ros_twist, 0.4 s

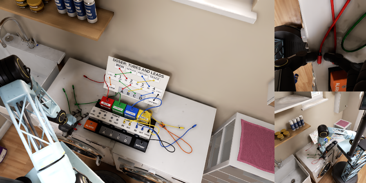R 287 417 6, 14 -7 -99, 97 21 12, 15, tips 0 -20 157, 30 124 157, 0 18 160, -30 123 159. Base. Camera 169 -161 1401, 39 28 -88, 64 -76 5

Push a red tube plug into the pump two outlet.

twist: {linear: {x: 0.002, y: 0.000, z: 0.004}, angular: {x: 0.00, y: 0.00, z: 0.00}}
gripper: {position: 0.003}
thumb: {thumb_x: 0.000, thumb_y: 0.015, thumb_z: 0.000}
index: {index_x: 0.000, index_y: 0.000, index_z: 0.000}
middle: {middle_x: 0.000, middle_y: -0.016, middle_z: 0.002}
ring: {ring_x: 0.000, ring_y: 0.000, ring_z: 0.000}
cmd_vel: {linear: {x: 0.000, y: 0.000}, angular: {z: 0.000}}
